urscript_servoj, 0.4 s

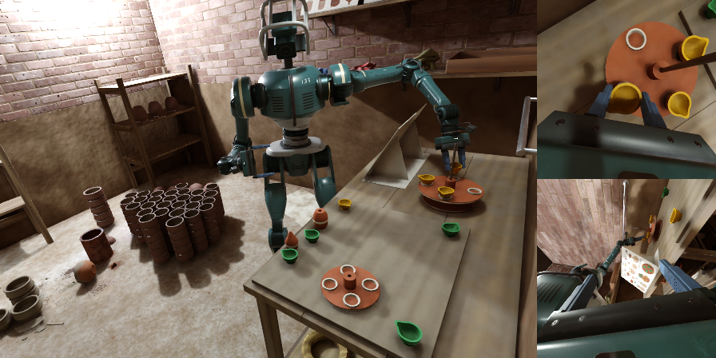R joints -33 8 17 125 -68 87 -16, 235 -128 184, 19 98 11, 35 3 -94, 110. L joints 68 103 -95 97 -89 41 2, 350 591 115, 38 4 -92, 13 -99 1, 48. Torso joints 410. Base. Camera 1415 -54 655, -90 -7 -43, -1 99 -13
servoj([-0.5788, 0.1391, 0.2960, 2.1813, -1.1898, 1.5269, -0.2764]) # right
rq_move(0) # right
servoj([1.1870, 1.7897, -1.6559, 1.6995, -1.5482, 0.7077, 0.0371]) # left
rq_move(143) # left
set_torso([0.410])
set_base([0.000, 0.000, 0.0000])

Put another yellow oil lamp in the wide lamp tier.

servoj([1.1594, 1.7405, -1.6897, 1.6593, -1.5549, 0.6418, 0.0457]) # left
rq_move(161) # left
